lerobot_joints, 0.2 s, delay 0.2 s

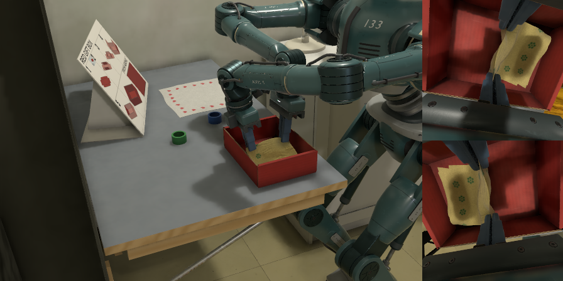R joints 94 16 -100 118 -98 80 -76, 339 6 835, 11 4 -99, -3 -100 -5, 2. L joints 95 10 -103 82 105 -85 -112, 437 1 834, -18 4 -98, 3 100 4, 3. Torso joints 299. Base. Camera 919 1026 1488, -30 -82 -49, -92 37 -7
{"right_j1.pos": 93.6, "right_j2.pos": 16.4, "right_j3.pos": -99.6, "right_j4.pos": 117.5, "right_j5.pos": -97.7, "right_j6.pos": 79.6, "right_j7.pos": -76.2, "right_grip.pos": 2, "left_j1.pos": 94.7, "left_j2.pos": 10.0, "left_j3.pos": -102.9, "left_j4.pos": 81.7, "left_j5.pos": 105.5, "left_j6.pos": -84.6, "left_j7.pos": -112.3, "left_grip.pos": 3, "t1.pos": 299.1, "forward.pos": 0.0, "left.pos": 0.0, "turn_left.pos": 0.0}

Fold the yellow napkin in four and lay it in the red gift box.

{"right_j1.pos": 92.8, "right_j2.pos": 20.0, "right_j3.pos": -102.1, "right_j4.pos": 120.0, "right_j5.pos": -99.4, "right_j6.pos": 79.7, "right_j7.pos": -77.2, "right_grip.pos": 4, "left_j1.pos": 92.3, "left_j2.pos": 6.7, "left_j3.pos": -102.4, "left_j4.pos": 78.9, "left_j5.pos": 103.9, "left_j6.pos": -82.2, "left_j7.pos": -111.8, "left_grip.pos": 4, "t1.pos": 299.1, "forward.pos": 0.2, "left.pos": 0.0, "turn_left.pos": 0.0}
